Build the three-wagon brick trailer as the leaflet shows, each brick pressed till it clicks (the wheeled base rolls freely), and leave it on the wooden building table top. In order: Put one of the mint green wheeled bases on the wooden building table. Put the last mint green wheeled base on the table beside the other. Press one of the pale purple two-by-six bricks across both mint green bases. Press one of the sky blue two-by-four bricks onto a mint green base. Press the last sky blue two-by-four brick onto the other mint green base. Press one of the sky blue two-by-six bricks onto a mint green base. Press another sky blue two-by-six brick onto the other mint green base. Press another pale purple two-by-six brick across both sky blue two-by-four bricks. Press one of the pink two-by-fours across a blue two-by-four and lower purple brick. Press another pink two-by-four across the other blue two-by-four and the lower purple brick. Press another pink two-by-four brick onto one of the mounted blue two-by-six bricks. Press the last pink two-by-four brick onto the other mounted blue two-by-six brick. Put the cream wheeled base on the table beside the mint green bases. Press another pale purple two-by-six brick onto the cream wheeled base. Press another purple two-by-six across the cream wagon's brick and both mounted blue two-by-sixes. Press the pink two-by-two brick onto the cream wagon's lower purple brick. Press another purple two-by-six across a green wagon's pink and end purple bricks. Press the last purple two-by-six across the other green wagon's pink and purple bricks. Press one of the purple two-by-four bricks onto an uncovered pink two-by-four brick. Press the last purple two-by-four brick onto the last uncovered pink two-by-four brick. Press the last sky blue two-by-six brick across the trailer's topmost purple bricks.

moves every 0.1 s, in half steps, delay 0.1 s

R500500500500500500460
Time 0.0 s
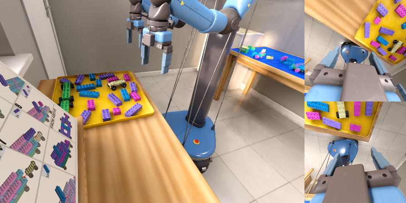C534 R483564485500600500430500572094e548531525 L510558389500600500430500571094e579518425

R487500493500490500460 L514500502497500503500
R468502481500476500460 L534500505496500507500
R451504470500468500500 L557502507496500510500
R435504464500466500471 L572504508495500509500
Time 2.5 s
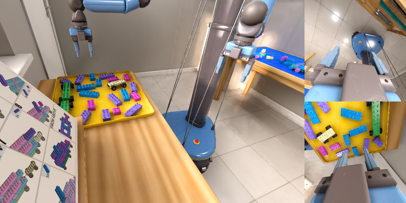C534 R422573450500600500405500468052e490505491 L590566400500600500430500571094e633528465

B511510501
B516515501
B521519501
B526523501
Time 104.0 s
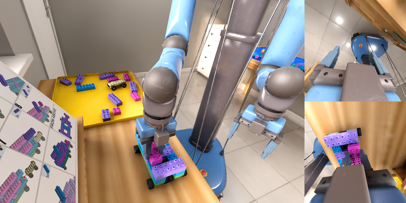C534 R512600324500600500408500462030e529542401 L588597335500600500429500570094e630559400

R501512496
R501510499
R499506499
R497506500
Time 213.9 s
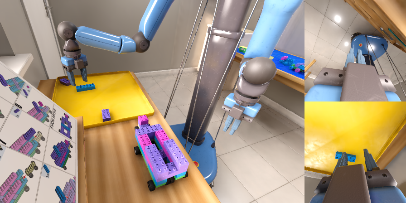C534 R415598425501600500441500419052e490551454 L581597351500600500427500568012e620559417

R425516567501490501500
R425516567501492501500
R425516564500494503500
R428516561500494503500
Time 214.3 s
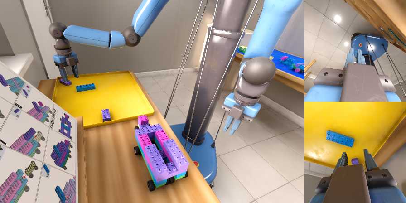C534 R399602440500600500447500415052e478544458 L580597351500600500427500568012e620559417

R438516554501494501500
R448514544500496500500
R460512533
R471510525500498503500
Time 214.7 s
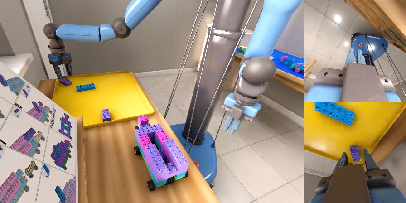C534 R389605449501600500449500414052e467536461 L580597351500600500427500568012e620559417

R484506512
hold
hold
hold
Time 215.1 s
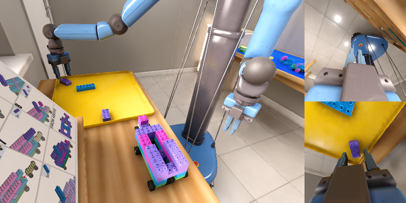C534 R387606451500600500450500414052e465534462 L581597351500600500427500568012e620559417

hold
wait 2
R501514501
R501526501
R500532500
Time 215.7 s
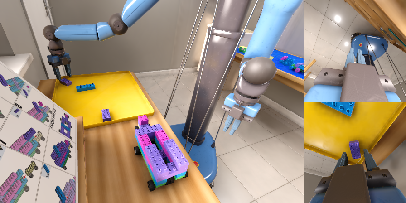C534 R387609451500600500450500414052e464534462 L581597351500600500427500568012e620559417

R499534499500500500500
R500528500
R500518500
R500508500
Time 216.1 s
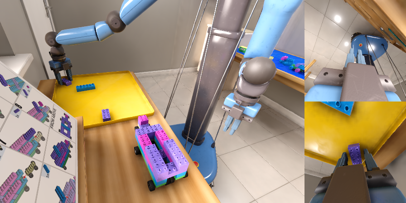C534 R387615451500600500450500414052e462531461 L580597351500600500427500568012e620559417

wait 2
R500500500500500500460
R500500500500500500460
R500500500500500500460
hold
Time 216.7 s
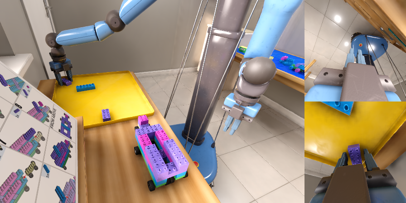C534 R387616451500600500450500414052e462531461 L580597351500600500427500568012e620559417

hold
R500498500500500500460
R500498500500500500469
hold
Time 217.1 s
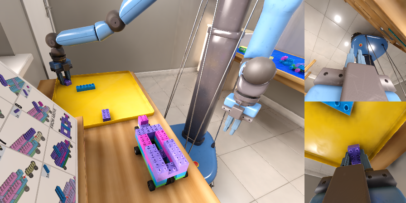C534 R387616451500600500450500414031e462531461 L581597351500600500427500568012e620559417

hold
hold
R500472500
R504446496
R527450476
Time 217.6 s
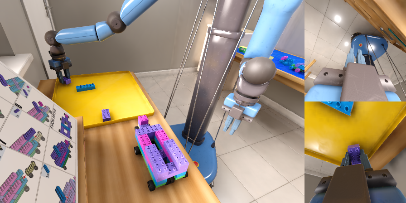C534 R388608450500600500450500414031e465534461 L580597351500600500427500568012e620559417

R552468453501502499500
R569478436501504499500
R575482428500506500500
R578484425499508499500
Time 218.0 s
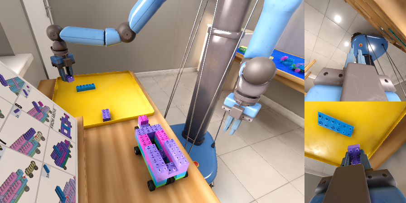C534 R401604437499600500447500415031e478545457 L581597351500600500427500568012e620559417

R579486426499508499500
R579486426500510497500
R579486426500512497500
R579488426499512499500
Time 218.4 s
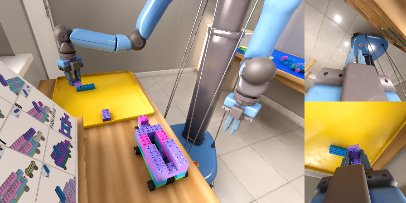C534 R420600419500600500440500420031e490551453 L580597351500600500427500568012e620559417

R579488426500514500500
R577488425500514500500
R579488426499514499500
R577488428499516499500
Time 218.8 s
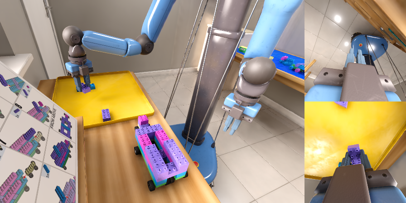C534 R435597405499600500433500426031e500554450 L581597351500600500427500568012e620559417

R577490428500516497500
R576490426500516497500
R577488425500516500500
R579488426500516500500
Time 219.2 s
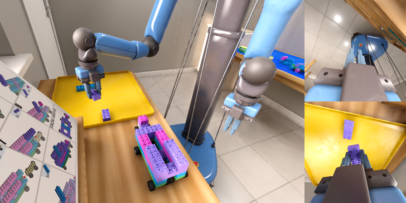C534 R452595388500600501424500435031e506554445 L580597351500600500427500568012e620559417

R577490428499516499500
R575490428499516499500
R576492426499516499500
R577492428499514499500
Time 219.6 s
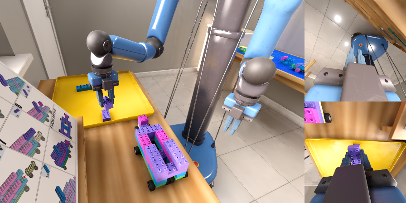C534 R470593372500600501416500446031e510553438 L581597351500600500427500568012e620559417

R577490428500514500500
R576492426500512500500
R576492426499510499500
R576492429499510499500
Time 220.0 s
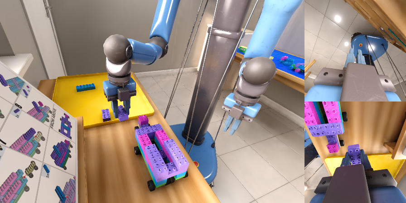C534 R489591353500600501411500455031e514549428 L581597351500600500427500568012e620559417

R573494432499510499500
R566496439499508499500
R554498450500506500500
R542502460
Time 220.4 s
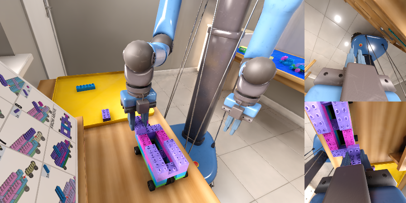C534 R502591342500600501408500460031e518544418 L581597351500600500427500568012e620559417

R532504469499502499500
R516502485
R504500496
hold
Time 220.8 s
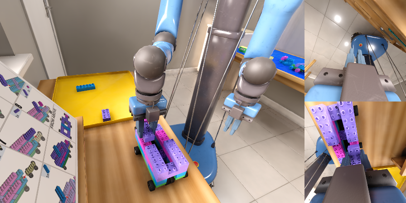C534 R506591337500600500408501461031e520542415 L581597351500600500427500568012e620559417

hold
hold
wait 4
R501502499
R503506497
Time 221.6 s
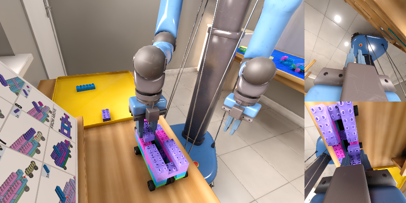C534 R506592337501600500408501461031e520542415 L581597351500600500427500568012e620559417

R501514499
R500522500
R500522497
R501516496
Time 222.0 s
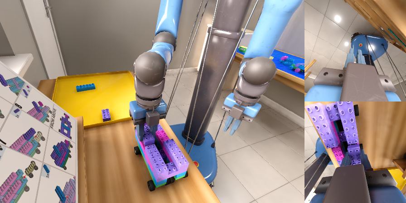C534 R506596337501600500408501461031e520542415 L581597351500600500427500568012e620559417

R503512497
R501510499
R499508499
R497506500
